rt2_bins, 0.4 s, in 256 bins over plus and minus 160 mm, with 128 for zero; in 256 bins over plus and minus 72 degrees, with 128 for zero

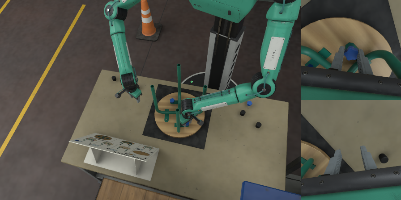R 515 -285 115, -1 1 -100, -14 -99 -1, 43. L 475 54 54, 1 -1 -100, 93 -38 2, 29. Base. Camera 1001 336 1431, -35 -35 -87, -55 83 -12

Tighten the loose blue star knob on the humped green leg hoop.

0 128 128 128 128 128 128 156 128 128 127 129 129 38 212 128 128 128
